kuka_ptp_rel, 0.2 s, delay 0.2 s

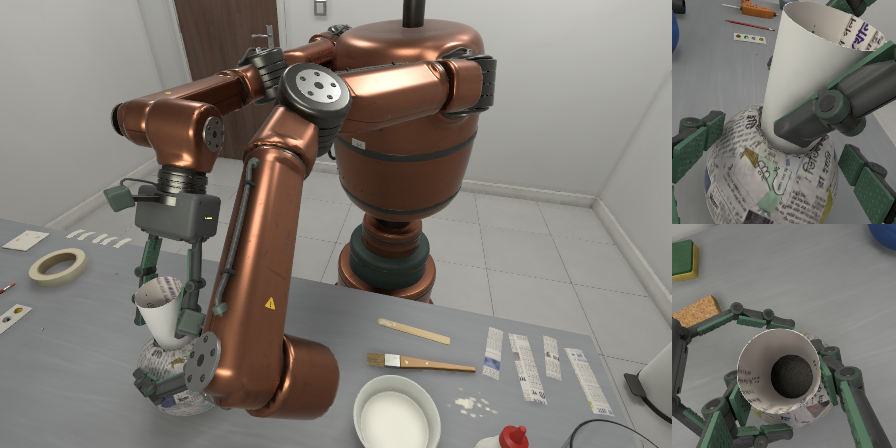R joints 101 -9 -52 18 -112 61 5, 719 326 195, 40 35 -85, 66 -75 0, 56. L joints 99 21 136 60 -60 -102 55, 713 332 131, 38 -78 -50, -90 -44 0, 119. Torso joints 335. Camera 669 713 590, -42 -69 -59, -86 51 1

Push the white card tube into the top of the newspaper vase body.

R: PTP_REL {A1 -0.15, A2 -0.55, A3 0.08, A4 -1.14, A5 0.05, A6 -0.64, A7 -0.66}
R: GRIP(50.7)
L: PTP_REL {A1 -0.03, A2 0.01, A3 0.00, A4 -0.08, A5 0.01, A6 0.03, A7 0.05}
L: GRIP(119.0)
